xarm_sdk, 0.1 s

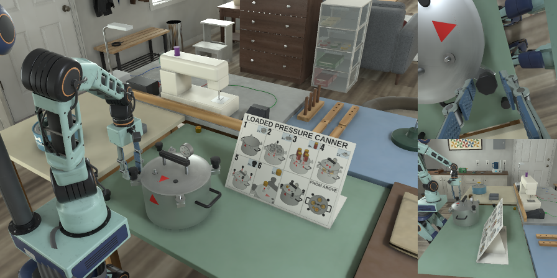R 260 26 956, 0 0 -100, -100 6 0, 47. Base. Camera -410 -775 1692, 69 49 -53, 56 -83 -4
arm.set_servo_cartesian([259.7, 26.0, 955.7, 179.9, -0.1, -93.4])
arm.set_gripper_position(289)
base.move(0.0, 0.0, 0.0)

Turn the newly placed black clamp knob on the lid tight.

arm.set_servo_cartesian([259.7, 25.6, 955.7, 179.9, 0.0, -67.4])
base.move(-0.1, 0.0, 0.0)
